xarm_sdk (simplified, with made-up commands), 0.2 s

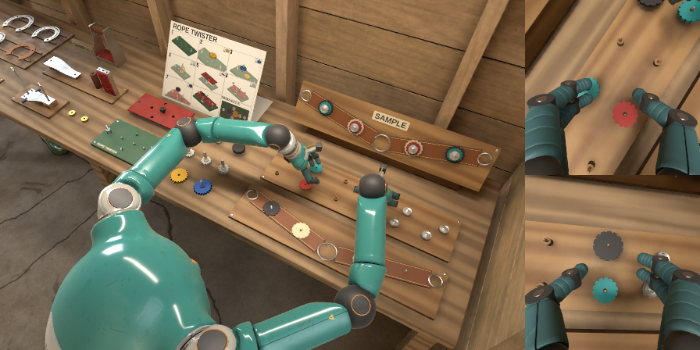R 747 -109 921, 51 18 -84, 48 -87 10, 65, tips 0 -42 145, 12 40 147, -12 40 147. L 663 84 919, 49 -23 -84, -59 -80 -13, 53, tips 0 35 145, 12 -35 147, -12 -35 147. Base. Camera 72 -467 1949, 34 50 -80, 80 -60 -3
right.set_servo_cartesian([746.8, -109.3, 920.9, 173.0, -31.9, 32.5])
right.set_gripper_position(438)
right.move_thumb(0.0, -41.8, 145.5)
right.move_index(11.5, 40.2, 146.7)
right.move_middle(-11.5, 40.3, 146.7)
left.set_servo_cartesian([663.3, 84.1, 919.3, -171.5, -31.4, -41.0])
left.set_gripper_position(356)
left.move_thumb(0.0, 35.4, 145.2)
left.move_index(11.5, -34.6, 146.6)
left.move_middle(-11.5, -34.5, 146.9)
base.move(0.0, 0.0, 0.0)

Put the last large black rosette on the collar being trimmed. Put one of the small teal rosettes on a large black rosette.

right.set_servo_cartesian([778.3, -87.6, 914.0, 173.1, -32.9, 34.5])
right.set_gripper_position(443)
right.move_thumb(0.0, -42.1, 145.5)
right.move_index(11.5, 41.1, 146.7)
left.set_servo_cartesian([693.8, 107.4, 912.4, -171.2, -32.5, -38.2])
left.set_gripper_position(357)
left.move_thumb(0.0, 35.1, 145.3)
left.move_index(11.5, -34.0, 146.8)
left.move_middle(-11.5, -34.4, 146.9)
